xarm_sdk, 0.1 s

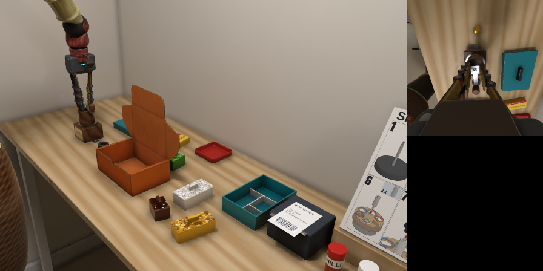R 646 147 141, 0 0 -100, 94 -34 0, 23. Base. Camera -283 -847 625, 80 43 -43, 48 -88 2
arm.set_servo_cartesian([645.6, 147.2, 140.8, -179.8, 0.1, 70.0])
arm.set_gripper_position(150)
base.move(0.0, 0.0, 0.0)

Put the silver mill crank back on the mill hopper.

arm.set_servo_cartesian([645.7, 147.5, 139.9, -179.8, 0.1, 69.5])
arm.set_gripper_position(222)
